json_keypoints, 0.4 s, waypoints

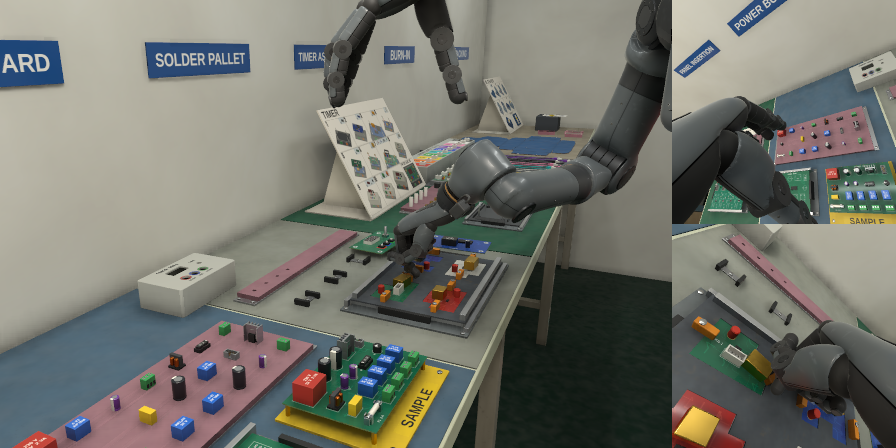R 463 -202 32, -4 -6 -100, 86 -51 0, 0, tips 43 82 85, 23 45 119, 6 36 73, -12 33 68. L 531 142 364, 0 0 -100, -100 0 0, 96, tips 17 13 122, 29 -106 123, 6 -107 125, -18 -107 121. Base. Camera 576 711 401, 3 -95 -30, -100 -3 -1
{"right": {"points": [467.0, -195.0, 152.0, 454.1, -197.4, 32.3, 471.3, -207.5, 32.3], "thumb": [42.8, 81.8, 85.5], "index": [23.4, 45.4, 119.4], "middle": [5.6, 36.4, 72.7], "ring": [-12.4, 33.3, 67.7]}, "left": {"points": [530.7, 141.5, 483.9, 472.9, 141.7, 363.8, 588.9, 141.7, 364.0], "thumb": [16.9, 12.6, 122.0], "index": [29.1, -106.0, 123.5], "middle": [5.6, -106.9, 124.6], "ring": [-18.0, -107.0, 121.0]}, "base": [0.0, 0.0, 0.000]}

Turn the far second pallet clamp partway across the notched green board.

{"right": {"points": [457.5, -222.6, 150.6, 445.0, -224.3, 30.8, 462.3, -234.4, 30.8], "thumb": [42.3, 82.4, 85.5], "index": [24.9, 60.9, 124.9], "middle": [5.6, 36.3, 72.7], "ring": [-12.8, 33.2, 67.8]}, "left": {"points": [533.6, 142.7, 482.5, 475.5, 142.8, 362.5, 591.5, 142.8, 362.4]}, "base": [0.4, 0.0, 0.005]}
